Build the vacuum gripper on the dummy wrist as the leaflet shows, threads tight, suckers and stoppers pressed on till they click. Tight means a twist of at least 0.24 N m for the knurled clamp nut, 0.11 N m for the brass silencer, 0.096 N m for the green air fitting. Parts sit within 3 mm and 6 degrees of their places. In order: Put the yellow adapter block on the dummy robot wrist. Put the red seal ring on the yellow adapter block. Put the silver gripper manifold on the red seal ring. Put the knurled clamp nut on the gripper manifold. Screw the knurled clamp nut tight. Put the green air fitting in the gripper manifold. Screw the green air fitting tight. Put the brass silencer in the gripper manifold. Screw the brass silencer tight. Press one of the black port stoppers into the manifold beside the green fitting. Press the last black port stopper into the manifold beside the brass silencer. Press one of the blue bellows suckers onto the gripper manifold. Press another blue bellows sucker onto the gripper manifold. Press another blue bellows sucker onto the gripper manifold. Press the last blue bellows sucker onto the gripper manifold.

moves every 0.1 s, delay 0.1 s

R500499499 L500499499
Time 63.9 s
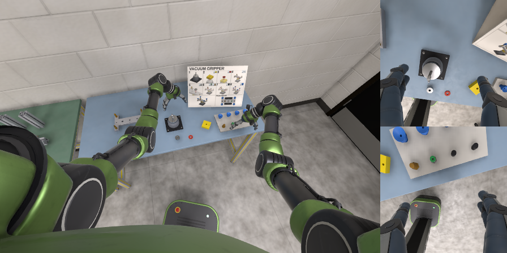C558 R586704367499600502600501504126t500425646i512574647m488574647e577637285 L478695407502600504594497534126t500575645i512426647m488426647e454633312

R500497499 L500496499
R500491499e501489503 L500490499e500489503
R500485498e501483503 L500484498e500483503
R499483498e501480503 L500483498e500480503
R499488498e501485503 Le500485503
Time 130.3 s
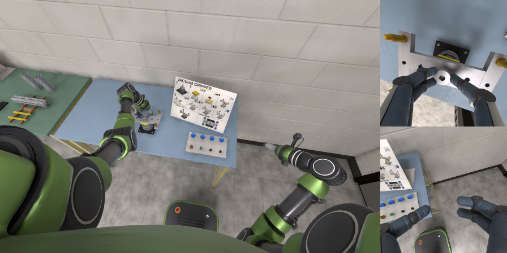C558 R602660314523580556593499462044t500469629i512530631m488530631e551656223 L426710394485599502598515489021t500519644i512481646m488480646e436632312

L497498498499578500500
L497498498499578500500
L497498498499578500500
L496498499499578501500
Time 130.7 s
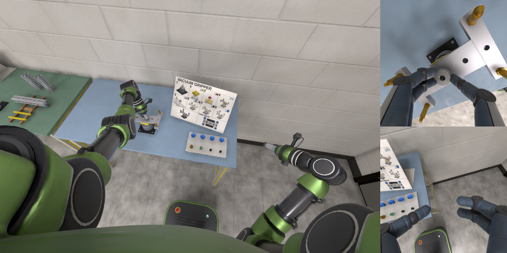C558 R602660315523580556593499462044t500469629i512530631m488530631e551656223 L426710394492599513557515419021t500519644i512481646m488481646e436624321

L496498500500578501500
L497498500500578501500
L497498501500578501500
L497498501500578502500
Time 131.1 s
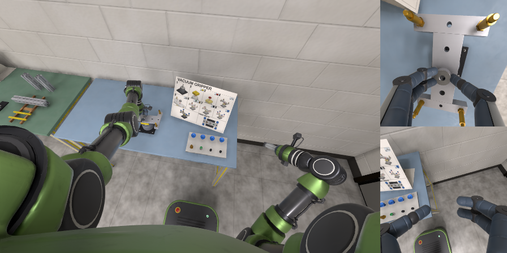C558 R602660315523580556593499462044t500469629i512530631m488530631e551656223 L425710393504599515477515404021t500519644i512481646m488481646e439624321

L498498502500578502500
L499498502501578502500
L499498502501578501500
L500498502501578501500
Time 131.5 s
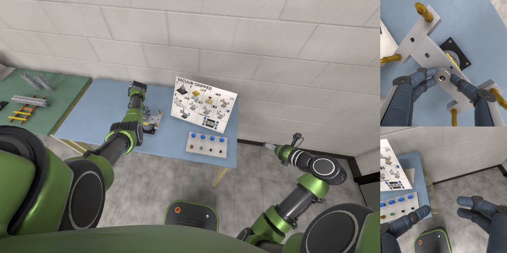C558 R602660315523580556593499462044t500469629i512530631m488530631e551656223 L425710394513599507413515453021t500519644i512481646m488481646e443631315

L500498502501578501500
L501498502501578501500
L502498501502578501500
L502498501502574501500
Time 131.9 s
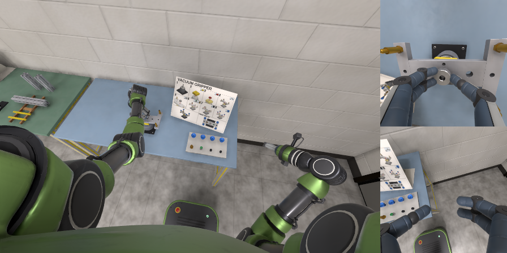C558 R602660315523580556593499462044t500469629i512530631m488530631e552656223 L425710394514599494407515534021t500519644i512481646m488481646e444638306

L502498501502563501500
L501498500502547501500
L501498500502529500500
hold
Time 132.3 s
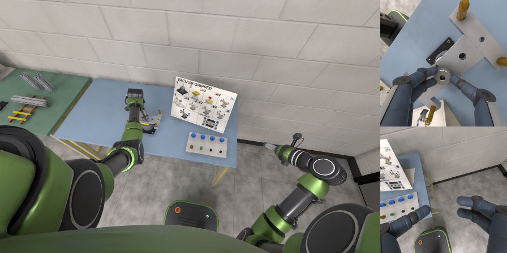C558 R602660314523580556593499462044t500469629i512530631m488530631e551656223 L426710394507599487448515584021t500519644i512481646m488481646e443642301

hold
hold
hold
Lt500477490i500518493m500519493
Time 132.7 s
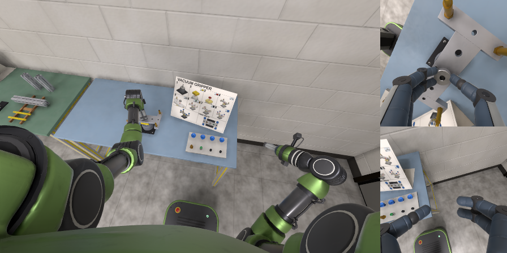C558 R602660315523580556593499462044t500469629i512530631m488530631e551656223 L425710395505599488464513593021t500519644i512481646m488481646e442642300

Lt500490497i500508498m500508498
Lt500501500i500499500m500499500
Lt500502500i500498500m500498500
Lt500503500i500498500m500498500
Lt500503500i500498500m500498500
hold
Li500498499m500498499
L500499498500499500500i500499499m500499499
L500498498500490500500t500501500m500499500
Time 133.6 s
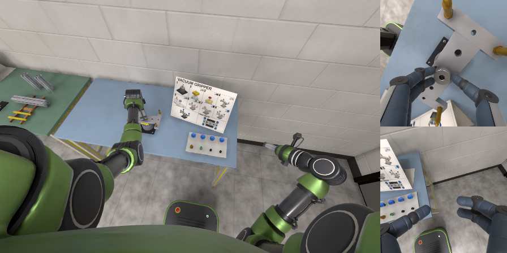C558 R602660315523580556593499462044t500469629i512530631m488530631e551656223 L425709395505599488464513592030t500524645i512476646m488476646e442642300

L500497498500478500500t500502500i500499500
L499497498499460500500i500499501
L499497498499444500500m500499500
L499498497500432500500t500501501
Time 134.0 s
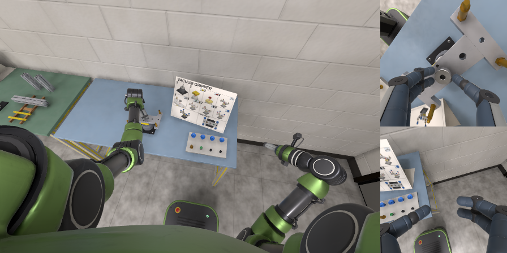C558 R602660315523580556593499462044t500469629i512530631m488530631e551656223 L425709394508599489447514584033t500525645i512475646m488475646e443642301

L499498498500426501500
L499498498500423501500
L499498498500422501500
L499498497500422501500
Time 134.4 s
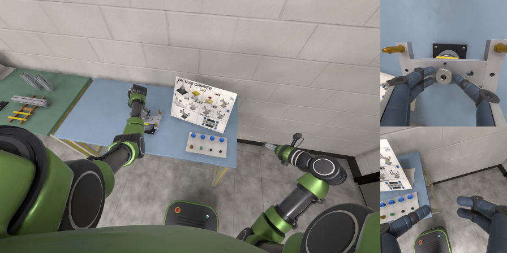C558 R602660315523580556593499462044t500469629i512530631m488530631e551656223 L425709394515599498402515513034t500526646i512475646m488474646e444638306

L500498497500423501500
L500498497499423501500
L501498497499423500500
L501498497499423500500
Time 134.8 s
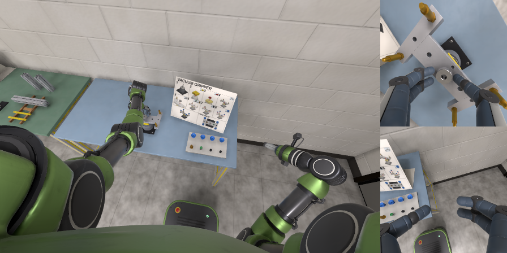C558 R602660315523580556593499462044t500469629i512530631m488530631e551656223 L426709394511599511425515435034t500526646i512475646m488474646e443631315

L501498497499423500500
L501498497499423499500
L501498497499423499500
L501498498499423499500
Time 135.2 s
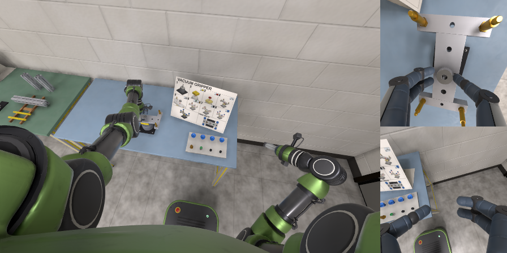C558 R602660314523580556593499462044t500469629i512530631m488530631e551656223 L426709394500599515499515401034t500526646i512475646m488474646e439624321

L501498498499423499500
L502498499500423499500
L502499499500423499500
L502499499500422499500
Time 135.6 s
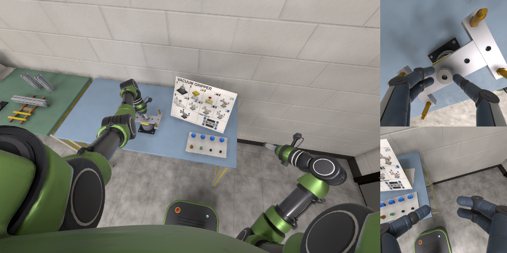C558 R602660314523580556593499462044t500469629i512530631m488530631e551656223 L426709394488599510573515434034t500526646i512475646m488474646e436625319

L502499500500422498500
L501499500501422499500
L501499500501423499500
L500499500501423499500
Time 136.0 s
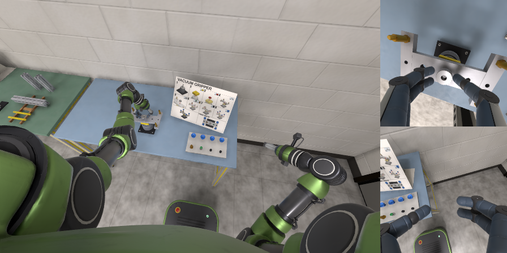C558 R602660315523580556593499462044t500469629i512530631m488530631e551656223 L426709394485599498598515512034t500526646i512475646m488474646e436633312

L500499500501423499500
L500499500501423499500
L500499500501424500500
L500500500502433500500
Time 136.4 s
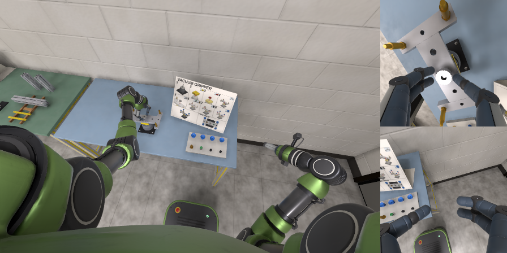C558 R602660315523580556593499462044t500469629i512530631m488530631e551656223 L426709394490599488564515575034t500526646i512475646m488474646e438639304

L500501501502445500500t500497499i500502500m500502500
L500501501502463500500t500494499i500505500m500505500
Lt500494500
Li500505500m500504500
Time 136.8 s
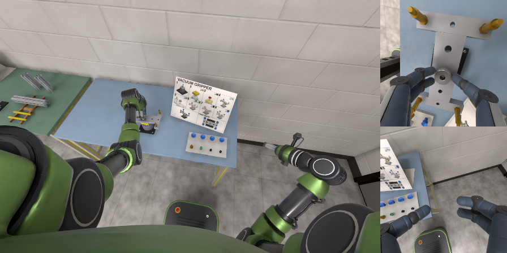C558 R602660315523580556593499462044t500469629i512530631m488530631e551656223 L425709395500599486502514599028t500523645i512477646m488477646e441642300

Lt500501500i500501500m500499500
Lt500492497i500506498m500507498
Lt500481492i500515495m500516495
Lt500472486i500522491m500523491
hold
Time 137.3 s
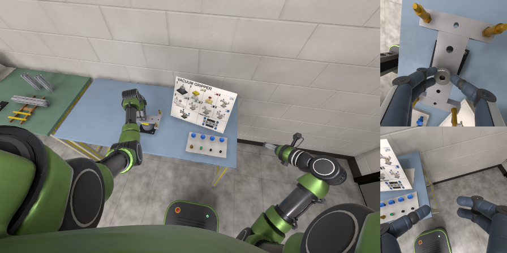C558 R602660315523580556593499462044t500469629i512530631m488530631e551656223 L425709395500599487498513599024t500520645i512480646m488478646e441642300

L501499498500509500500t500474487i500521491m500523491
L502499498500522500500
L502499498500541500500
L502499497500557500500
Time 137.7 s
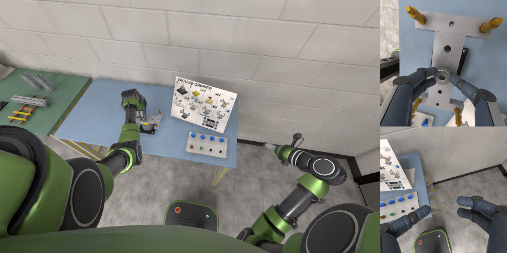C558 R602660314523580556593499462044t500469629i512530631m488530631e551656223 L426709395498599486511514598021t500519644i512481646m488479646e441642300

L502499497500569500500
L502499497500575500500
L501499496500577500500
L501499496500578499500
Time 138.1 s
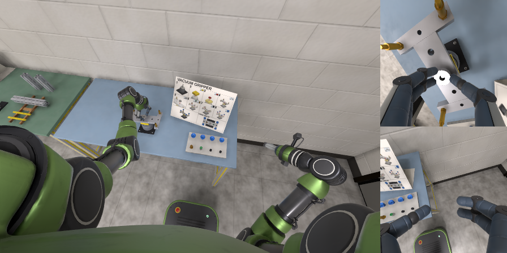C558 R602660314523580556593499462044t500469629i512530631m488530631e551656223 L426710394488599490573515566021t500519644i512481646m488480646e438639303

L500499496500578499500
L499499496500578499500
L499499496499578499500
L498498497499577499500
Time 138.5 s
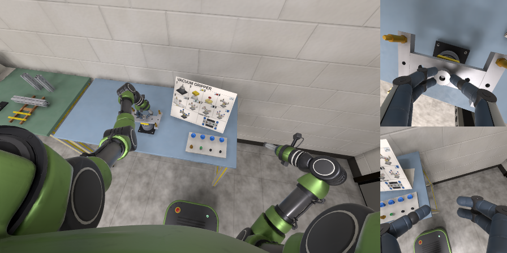C558 R602660314523580556593499462044t500469629i512530631m488530631e551656223 L426710394485599503598515489021t500519644i512481646m488480646e436633311

L497498497499577500500
L497498498499577500500
L497498498499578500500
L496498499499578501500
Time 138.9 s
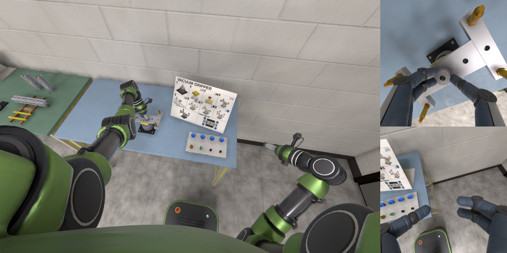C558 R602660315523580556593499462044t500469629i512530631m488530631e551656223 L426710394492599513557515419021t500520644i512481646m488480646e436625320

L496498499499578501500
L496499500499578501500
L497499501500578501500
L497498501500578502500
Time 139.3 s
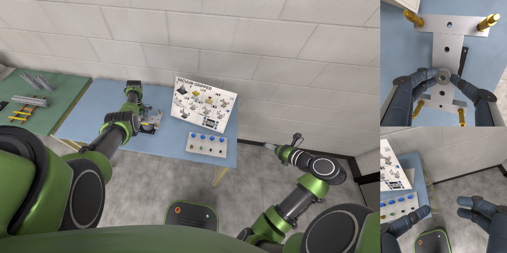C558 R602660315523580556593499462044t500469629i512530631m488530631e551656223 L426710394503599515487515402021t500520644i512481646m488480646e439623322

L497498502501578502500
L498498502501578502500
L498498502501578502500
L499498502501578502500
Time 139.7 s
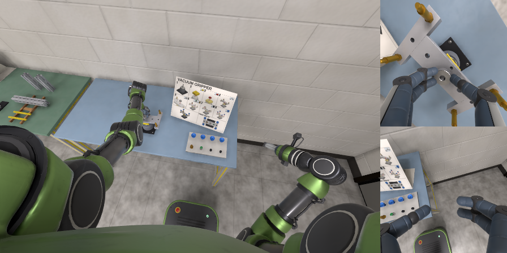C558 R602660315523580556593499462044t500469629i512530631m488530631e551656223 L425710394514599507413515453021t500519644i512481646m488480646e442630316

L500498502501578502500
L501498502501578501500
L501498502501578501500
L502498502502578501500
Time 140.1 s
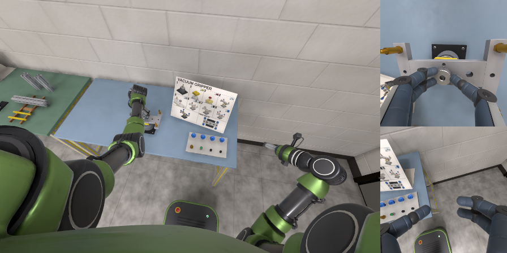C558 R602660315523580556593499462044t500469629i512530631m488530631e552656223 L425710394514599494407515535021t500519644i512481646m488480646e444637307

L502498501502569501500
L502498501502556501500
L501498500502537500500
hold
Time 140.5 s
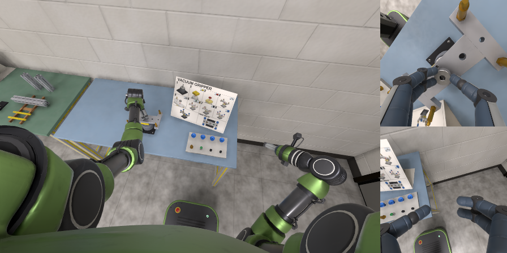C558 R602660314523580556593499462044t500469629i512530631m488530631e551656223 L425710394506599487453514587021t500519644i512481646m488480646e443641301

L501498500501509500500t500478491i500517494m500518493
Lt500482493i500514495m500515494
hold
hold
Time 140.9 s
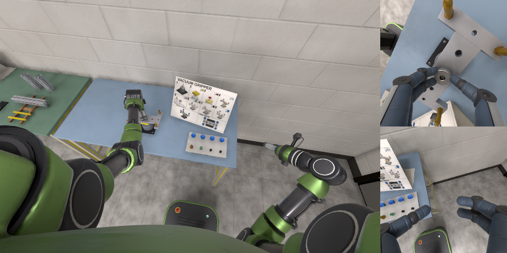C558 R602660315523580556593499462044t500469629i512530631m488530631e551656223 L425710395505599487464514592022t500519644i512481646m488480646e442642300

Lt500489496i500509497m500510497
Lt500498500i500502500m500502500
Lt500501500i500499500m500499500
L500499499t500502500i500498500m500498500
Lt500503500i500498500m500498500
hold
Lt500501500
Li500499499
L500498498500495500500
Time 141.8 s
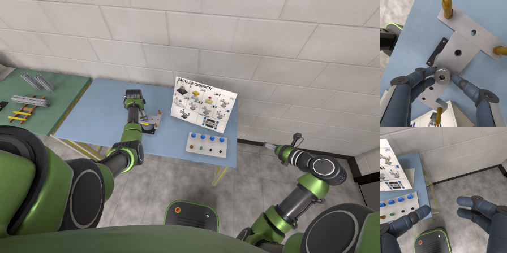C558 R602660315523580556593499462044t500469629i512530631m488530631e551656223 L425710395505599487465514593029t500523644i512477646m488476646e442642300

L500497498500484500500
L500496498500469500500
L499496498500451499500t500501501i500499501m500499500
L499496498500437500500
